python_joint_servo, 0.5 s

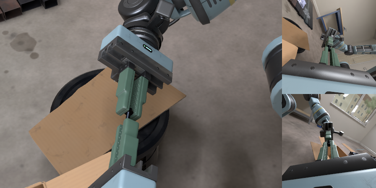R joints 38 21 -19 77 120 -69 23, 416 -103 367, 17 99 1, 76 -14 64, 11. L joints 62 12 -53 60 128 -63 -60, 420 -63 367, -17 -99 0, -49 8 87, 8. Torso joints 113. Camera 430 312 889, -5 -64 -76, -100 6 1
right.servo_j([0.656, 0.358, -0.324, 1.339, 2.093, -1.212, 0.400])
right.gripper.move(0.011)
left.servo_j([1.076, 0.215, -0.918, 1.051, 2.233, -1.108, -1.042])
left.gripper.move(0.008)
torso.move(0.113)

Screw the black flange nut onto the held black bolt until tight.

right.servo_j([0.712, 0.468, -0.504, 1.342, 2.267, -1.112, 1.516])
right.gripper.move(0.000)
left.servo_j([1.076, 0.217, -0.919, 1.058, 2.231, -1.104, -1.038])
left.gripper.move(0.000)
